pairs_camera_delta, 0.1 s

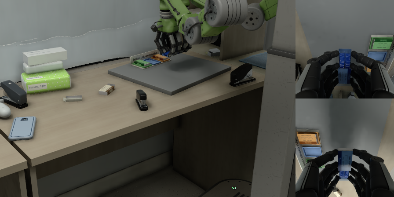R 133 -216 1823, -5 94 35, 74 27 -62, 32, tips 19 -22 146, 18 25 146, -18 23 146, -18 -24 146. L 88 -196 1783, 6 90 44, -69 -28 67, 28, tips 18 22 146, 18 -21 146, -18 -21 146, -18 22 146. Base. Camera 625, 1 -92 -39

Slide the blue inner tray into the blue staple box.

R: position x=+0 y=+0 z=-1 grip=-15 thumb thumb_x=+0 thumb_y=+9 thumb_z=-3 index index_x=+0 index_y=-13 index_z=-3 middle middle_x=+0 middle_y=-14 middle_z=-4 ring ring_x=+0 ring_y=+13 ring_z=-4 | L: position x=+0 y=+0 z=+0 grip=-14 thumb thumb_x=+0 thumb_y=-4 thumb_z=-1 index index_x=+0 index_y=+5 index_z=-1 middle middle_x=+0 middle_y=+5 middle_z=-1 ring ring_x=+0 ring_y=-6 ring_z=-2 | base forward=+0 left=+0 turn_left=+0.0
